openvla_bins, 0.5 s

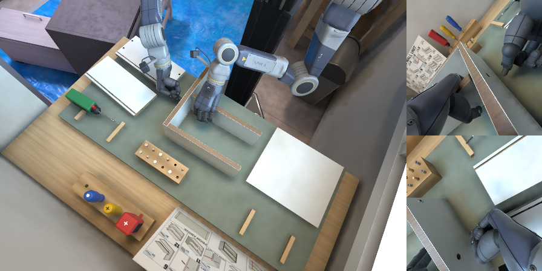R -84 -139 870, 72 59 37, -63 33 70, 0, tips 21 44 80, 18 46 124, 6 43 74, -10 40 66, -22 39 60. L 6 -87 857, 8 42 91, 56 -77 31, 25, tips 14 -27 124, 21 -67 126, 4 -66 125, -12 -67 122, -27 -69 109. Base. Camera 840, 7 -35 -93

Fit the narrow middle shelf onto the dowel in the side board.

128 128 128 128 128 128 0 128 128 128 128 128 128 128 128 128 128 128 128 128 128 128 128 128 128 128 128 128 38 129 124 128 128 134 128 128 131 128 128 134 128 128 132 128 128 128 128
